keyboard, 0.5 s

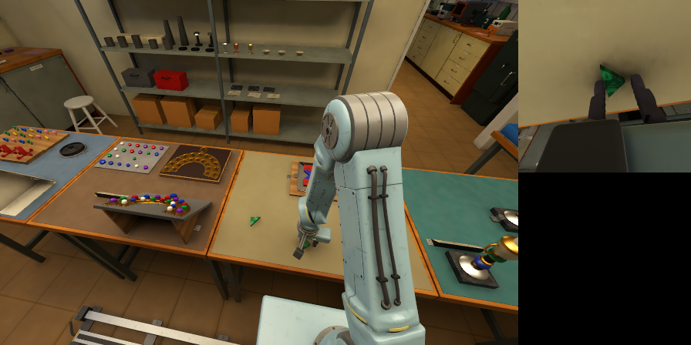R 158 684 338, 0 100 0, 97 0 -24, 34. Base. Camera 703, 0 71 71, 100 0 0

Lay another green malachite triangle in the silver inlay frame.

> x34
